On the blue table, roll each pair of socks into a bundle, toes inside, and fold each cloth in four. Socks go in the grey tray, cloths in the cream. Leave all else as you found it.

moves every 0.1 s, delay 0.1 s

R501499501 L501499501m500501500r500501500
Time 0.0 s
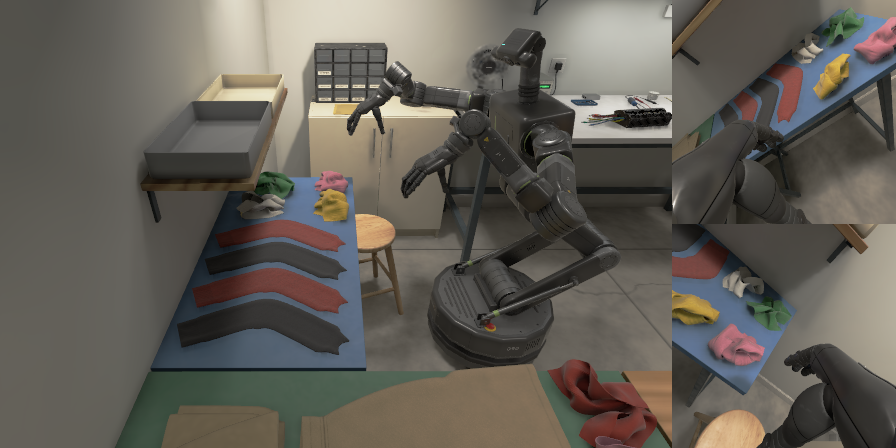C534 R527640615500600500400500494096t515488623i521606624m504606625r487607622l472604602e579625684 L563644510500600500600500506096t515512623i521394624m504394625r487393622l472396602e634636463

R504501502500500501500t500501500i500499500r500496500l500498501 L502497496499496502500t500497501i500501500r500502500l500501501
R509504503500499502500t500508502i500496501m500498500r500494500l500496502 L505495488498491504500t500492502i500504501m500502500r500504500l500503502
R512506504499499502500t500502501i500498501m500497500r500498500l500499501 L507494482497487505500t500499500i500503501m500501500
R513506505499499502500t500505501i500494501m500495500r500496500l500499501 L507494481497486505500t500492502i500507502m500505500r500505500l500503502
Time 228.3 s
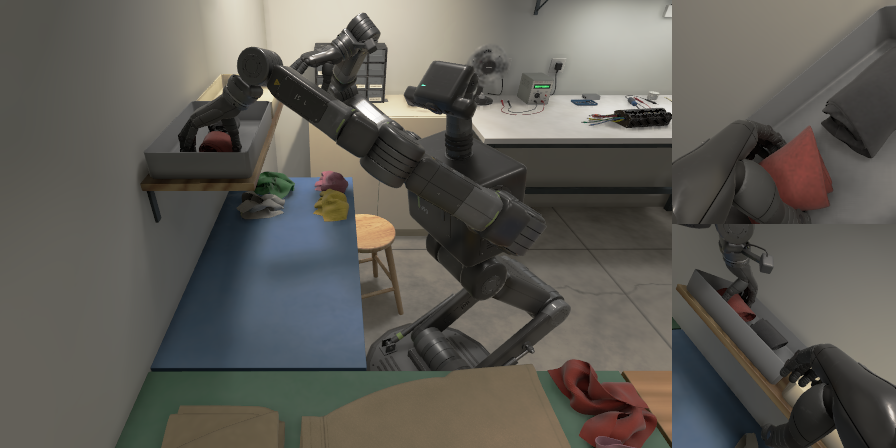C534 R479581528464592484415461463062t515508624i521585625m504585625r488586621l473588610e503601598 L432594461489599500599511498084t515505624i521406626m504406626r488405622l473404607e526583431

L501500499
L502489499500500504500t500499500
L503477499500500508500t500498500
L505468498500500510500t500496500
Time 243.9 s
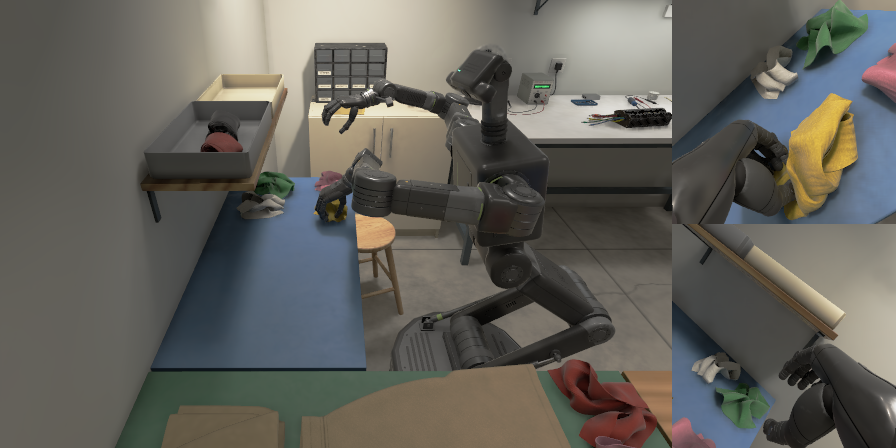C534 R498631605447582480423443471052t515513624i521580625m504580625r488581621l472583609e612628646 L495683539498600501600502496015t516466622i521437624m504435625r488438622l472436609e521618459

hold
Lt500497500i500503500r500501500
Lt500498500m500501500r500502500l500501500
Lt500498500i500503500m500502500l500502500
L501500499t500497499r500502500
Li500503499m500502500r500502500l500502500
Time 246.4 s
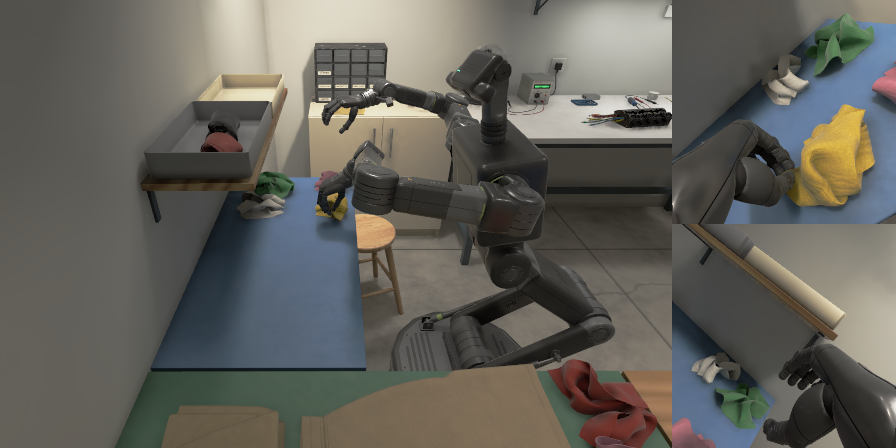C534 R498631604447582480423443471052t515513624i521580625m504580625r488581621l472583609e612628646 L495673536496600501600504494000t516458623i521443625m504444624r488448622l472446609e521614455

L501474487500502502500e503484487
L501472481500502503500t501491497e504482481
L501471479500502503500m500503499e505483478
L501470478500503503500e507482477
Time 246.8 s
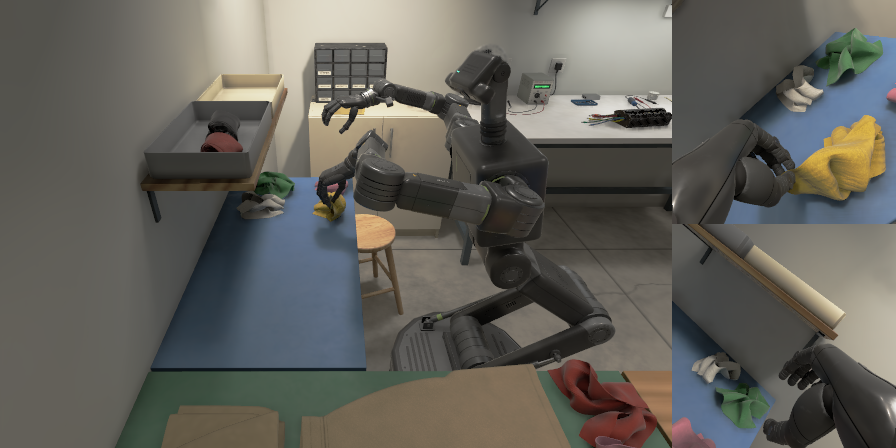C534 R498631605447582480423443471052t515513624i521580625m504580625r488581621l472583609e612629646 L495664531493600501599507492000t516458623i522444625m504445624r488449622l472447609e523607449

L501470479500503503500r500501500
L501470479501503504500
R501500499 L501471479501502503500
L501473480500502503500
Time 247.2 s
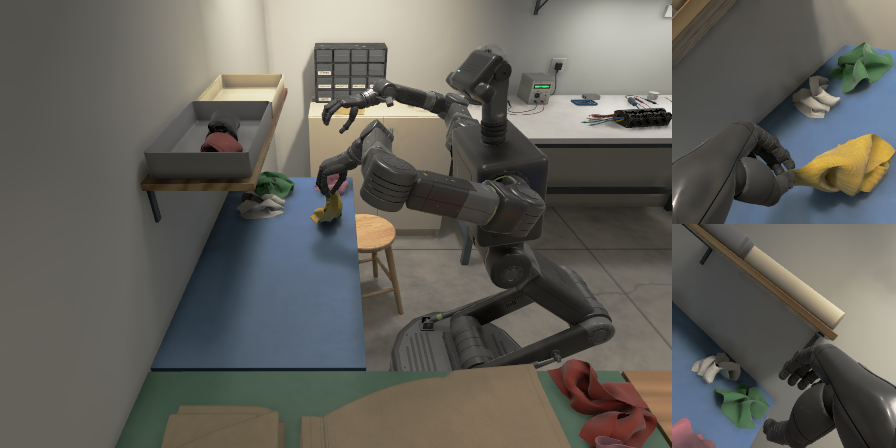C534 R498631605447582480423443471052t515513624i521580625m504580625r488581621l472583609e612628646 L495651522488599502599512488000t516458623i522443625m504445624r488449622l472447609e526601438

L501482488
hold
hold
hold
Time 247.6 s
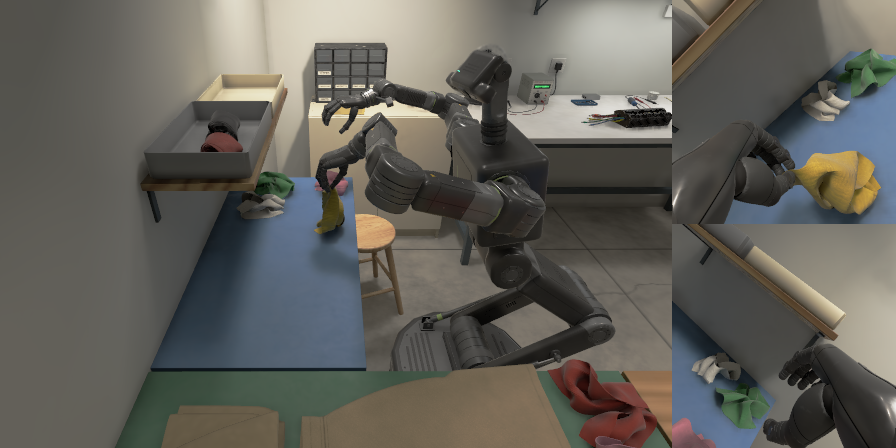C534 R498631604447582480423443471052t515513624i521580625m504580625r488581621l472583609e612628646 L495643517485599502598515486000t516458623i522443625m504445624r488450622l472447609e528598432

hold
L501499498
hold
hold
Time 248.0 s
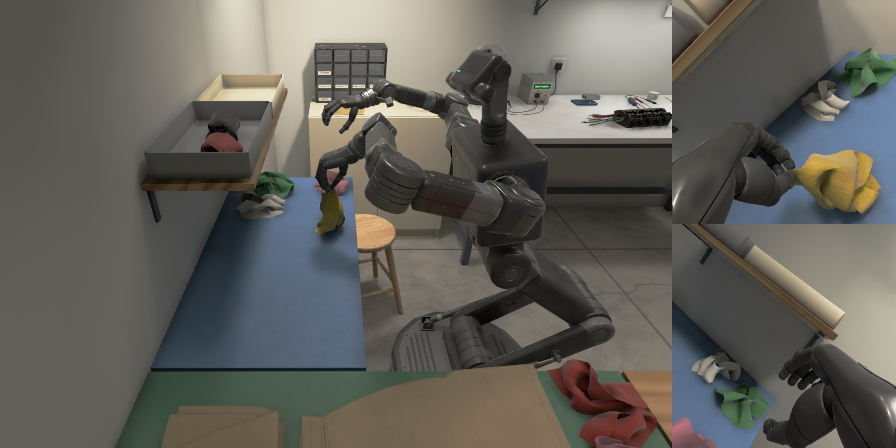C534 R498631604447582480423443471052t515513624i521580625m504580625r488581621l472583609e612628646 L495643517485599502598515486000t516458623i522443625m504445624r488450622l472447609e528598432

hold
hold
hold
hold
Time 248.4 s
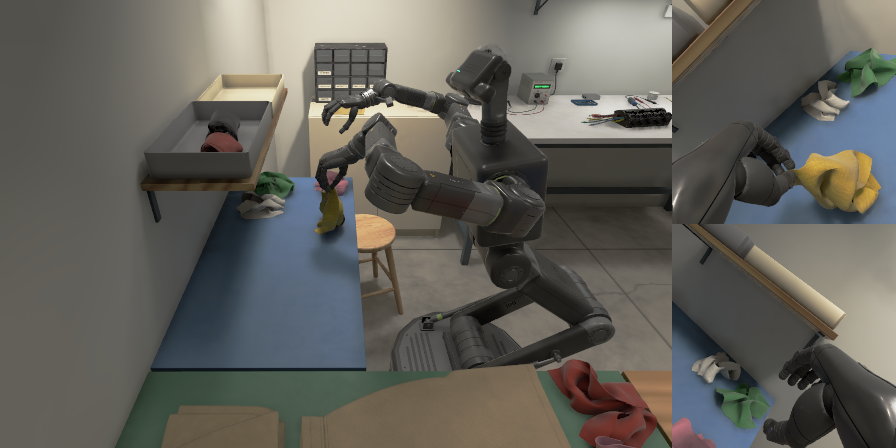C534 R498631604447582480423443471052t515513624i521580625m504580625r488581621l472583609e612628646 L495643517485599502598515486000t516458623i522443625m504445624r488450622l472447609e528598432

hold
R502499488500498500500 L500486489501501501500
R502501478500497501500 L500474480501501502500
R503501473500496501500 L500468475500501503500e513488477
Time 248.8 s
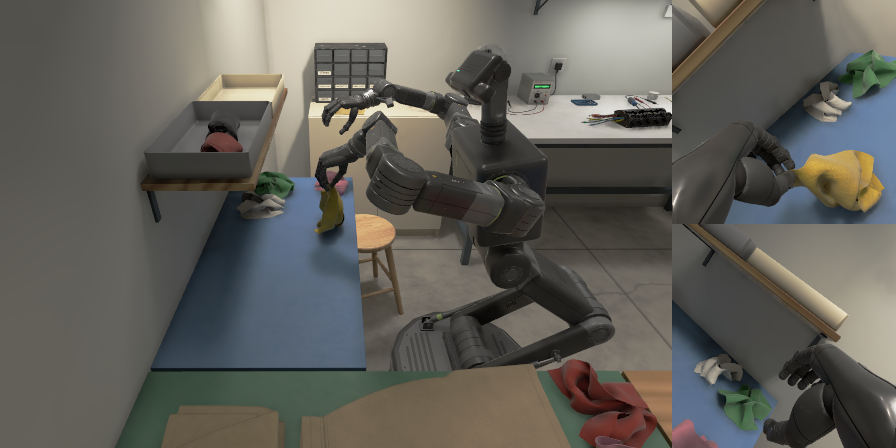C534 R498631602447582479424443470052t515513624i521580625m504580625r488581621l472583609e611628646 L495640514484599503598516486000t516458623i522443625m504445624r488450622l472447609e529598430

R503501473499496501500 L499469475500502503500e514489477
R502501474499496501500 L499469476501502503500e515490478
R502502474500496501500 L499469476501501503500
R502501474500496501500 L499469476500501503500
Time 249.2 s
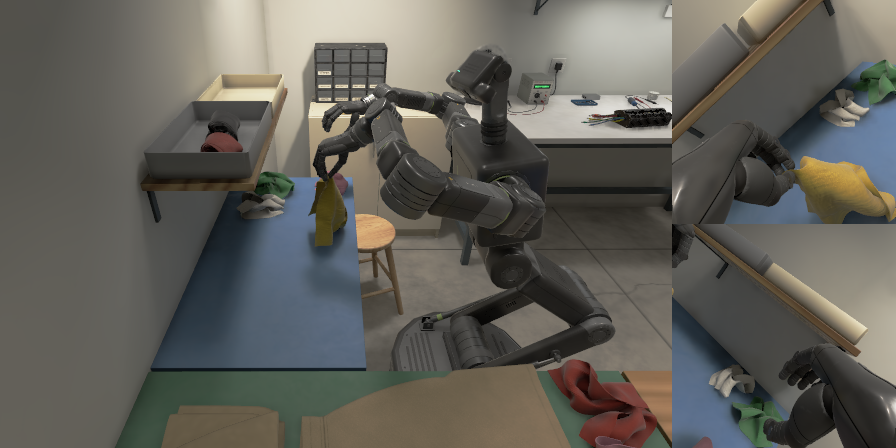C534 R499632590447581475426442466052t515513624i521580625m504580625r488581621l472583609e609627646 L494627504480598504597520484000t516458623i522443625m504445624r488450622l472447609e535593420

R502500474499496501500 L499469475500501502500
R503501474499496501500 L499470475500501502500
R503502473499496502500 L499470476500501503500
R503502471499496502500 L500473479501501503500
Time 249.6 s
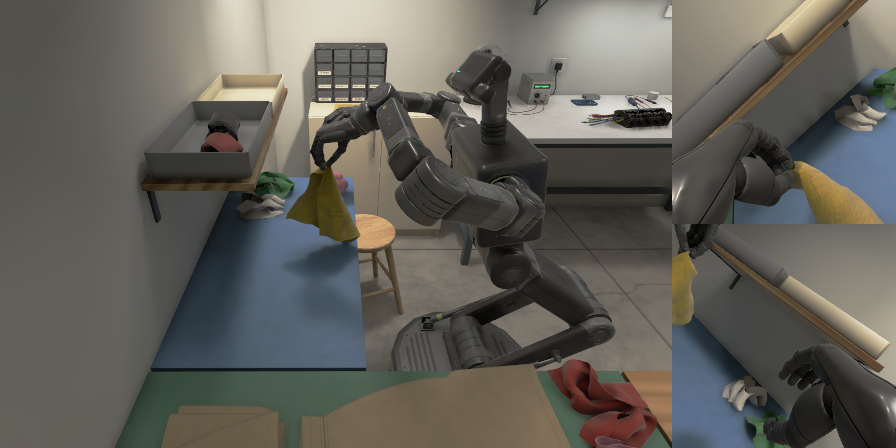C534 R499633579447580471429440462052t515513624i521580625m504580625r488581621l472583609e604627646 L493614494477597504595524482000t516458623i522443625m504445624r488450622l472447609e541591411

R502503469500496501500 L501476482501502503500
R502503468500496501500 L501478483e512496488
R503504467499496501500 L501479482500501503500
R503503468499496501500 L501479483501501503500
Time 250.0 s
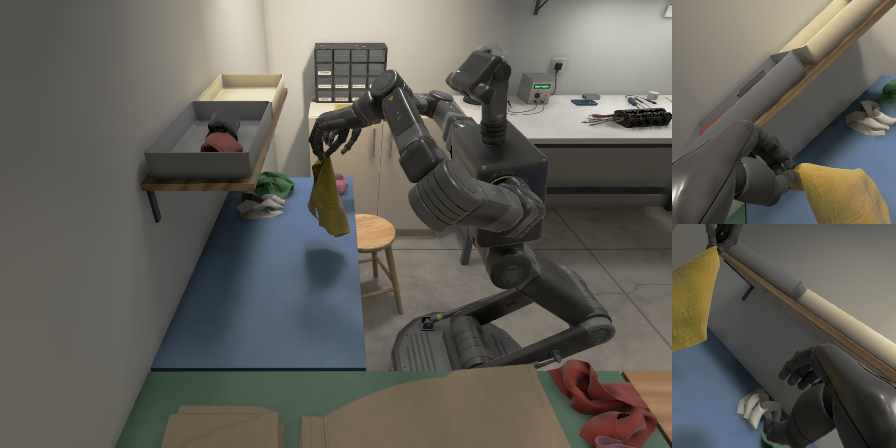C534 R500635568448579468432439459052t515513624i521580625m504580625r488581621l472583609e597626646 L493605487474596506594527480000t516458623i522443625m504445624r488450622l472447609e546590405

R503503467499496501500 L501479483501501503500
R503503467499496502500e474495496 L501479483500501503500
R503504468500496502500 L501478483500502503500
R503503468500496501500 L502478483501502502500
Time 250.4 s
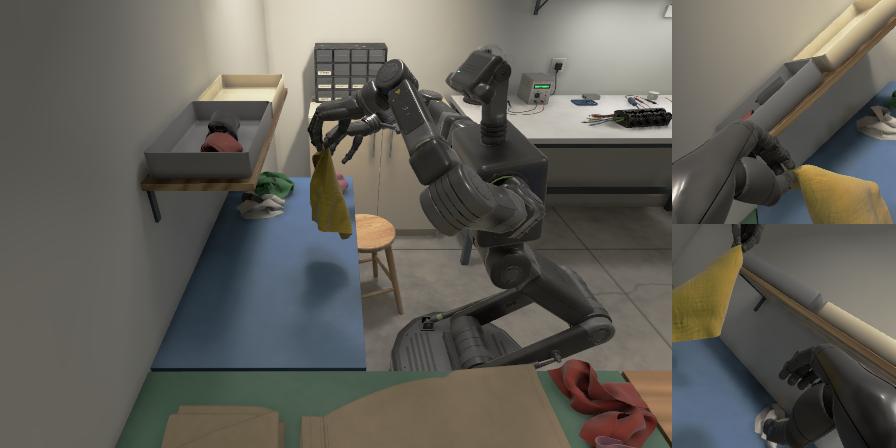C534 R501637554449578464436437456052t515513624i521580625m504580625r488581621l472583609e587624645 L492596480469595507593531479000t516458623i522443625m504445624r488450622l472447609e551590401

R503504470499496501500 L502481484501501502500
R502501481 L501487490
R501499494
hold
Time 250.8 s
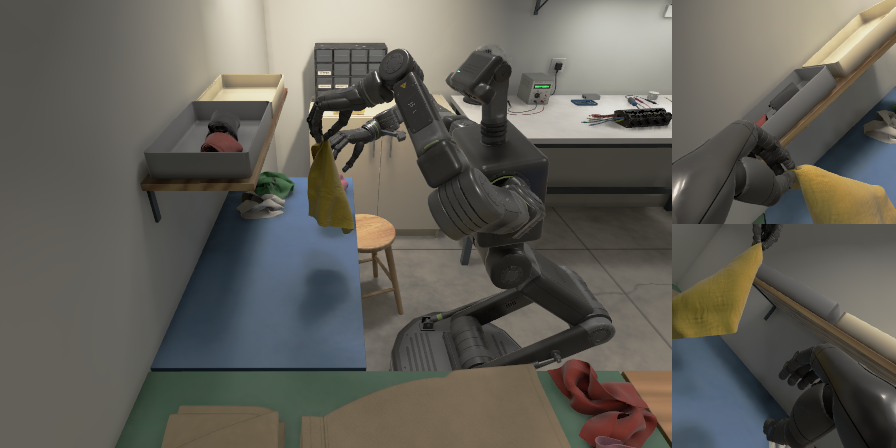C534 R501638542449577461439436453052t515513624i521580625m504580625r488581621l472583609e576624642 L492589474467594508591534478000t516458623i522443625m504445624r488450622l472447609e554590398

hold
hold
L501499499
R501500500
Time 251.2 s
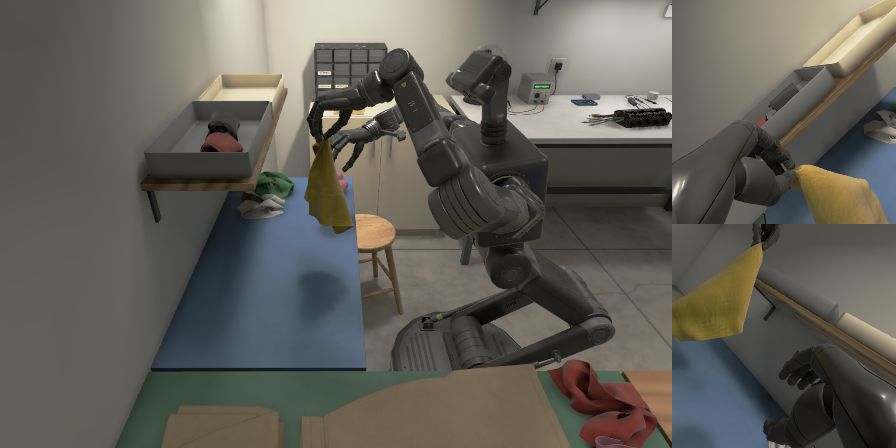C534 R501638542449577461439436453052t515513624i521580625m504580625r488581621l472583609e576624642 L493589474467594508591534478000t516458623i522443625m504445624r488450622l472447609e553590398

R501500500
hold
hold
hold
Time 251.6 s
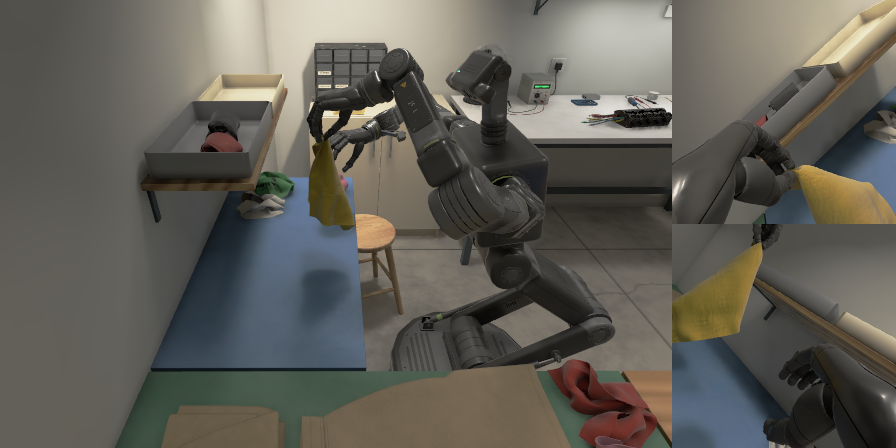C534 R501639542449577461439436453052t515513624i521580625m504580625r488581621l472583609e576624642 L492589474467594508591534478000t516458623i522443625m504445624r488450622l472447609e554590398

hold
hold
hold
hold
